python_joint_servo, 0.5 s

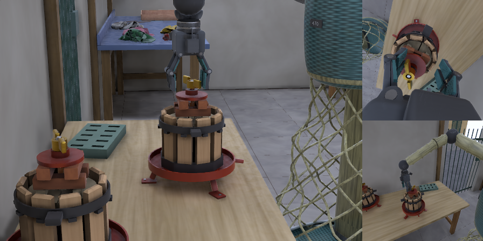R joints 115 4 55 85 -59 -63 -13, 763 152 1030, 0 -1 -100, 98 -21 0, 80. Torso joints 718. Base. Camera 1421 1436 1363, -42 -86 -29, -90 44 0
arm.servo_j([2.007, 0.068, 0.954, 1.482, -1.027, -1.098, -0.220])
arm.gripper.move(0.080)
torso.move(0.718)
base.move(0.000, 0.000, 0.000)

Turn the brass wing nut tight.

arm.servo_j([1.950, 0.108, 0.981, 1.382, -1.067, -1.157, -0.589])
